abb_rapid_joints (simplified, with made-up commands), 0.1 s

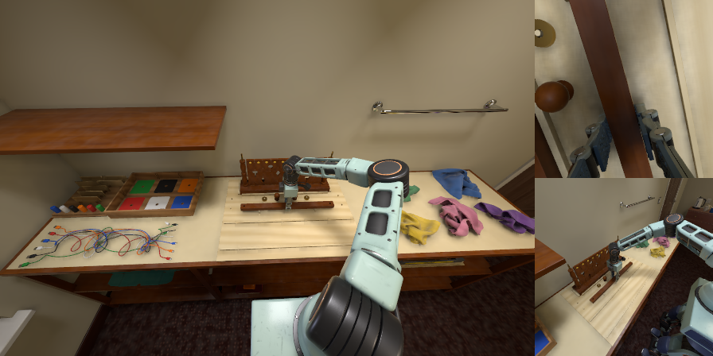R joints 40 85 65 90 96 -65 137, 567 0 39, 0 0 -100, -100 1 0, 31. Torso joints 452. Base. Camera 2 131 811, 71 -3 -71, -4 -100 0
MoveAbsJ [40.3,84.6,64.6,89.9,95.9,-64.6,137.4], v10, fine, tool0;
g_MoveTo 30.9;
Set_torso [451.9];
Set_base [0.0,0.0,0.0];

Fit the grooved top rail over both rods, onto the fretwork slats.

MoveAbsJ [41.1,81.6,67.1,91.1,98.5,-66.9,136.9], v200, fine, tool0;
g_MoveTo 19.5;
Set_torso [453.4];
